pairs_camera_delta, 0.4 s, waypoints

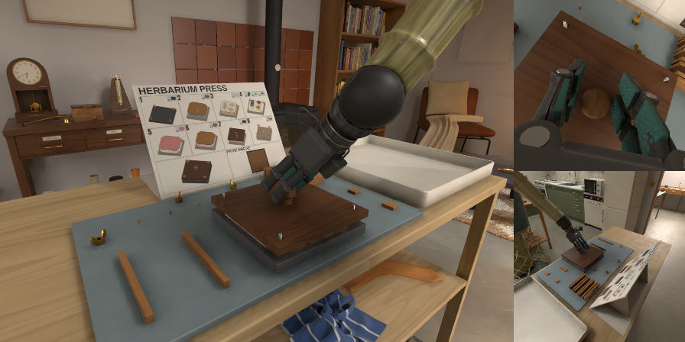R 51 26 574, -48 56 67, 67 -25 70, 44. Base. Camera 1140, 1 -94 -34

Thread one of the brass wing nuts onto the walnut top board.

position x=+0 y=-26 z=-10 grip=+1 | base forward=+0 left=+0 turn_left=+0.0
